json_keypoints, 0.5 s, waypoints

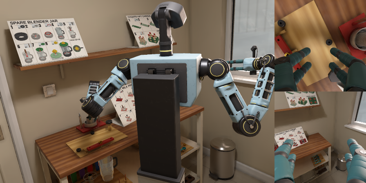R 339 -315 1341, 76 62 -20, 62 -78 -9, 112, tips 19 -66 131, 19 66 131, -19 66 131, -19 -66 131. L 137 576 1022, -9 16 -98, 81 58 2, 41, tips 19 29 131, 19 -28 131, -19 -28 131, -19 28 131. Base. Camera -948 -330 1588, 85 43 -29, 43 -90 -8
{"right": {"points": [248.2, -389.5, 1365.0, 298.9, -263.6, 1347.1, 379.9, -366.8, 1335.4], "thumb": [18.6, -65.9, 131.2], "index": [18.6, 65.7, 131.2], "middle": [-18.6, 65.7, 131.2], "ring": [-18.6, -65.7, 131.2]}, "left": {"points": [148.5, 556.8, 1140.0, 162.1, 593.7, 1022.7, 112.6, 558.4, 1021.6], "thumb": [18.8, 28.6, 131.1], "index": [18.6, -28.4, 131.0], "middle": [-18.6, -28.1, 131.3], "ring": [-18.6, 28.4, 130.8]}, "base": [0.0, 0.0, 0.000]}

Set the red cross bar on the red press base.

{"right": {"points": [247.6, -390.7, 1364.9, 298.3, -264.8, 1347.1, 379.3, -367.9, 1335.2]}, "left": {"points": [50.9, 469.2, 1092.0, 63.9, 497.4, 972.1, 35.1, 443.8, 971.8], "index": [18.6, -28.4, 130.9], "middle": [-18.6, -28.3, 131.3], "ring": [-18.6, 28.5, 130.7]}, "base": [0.2, -0.1, 0.000]}
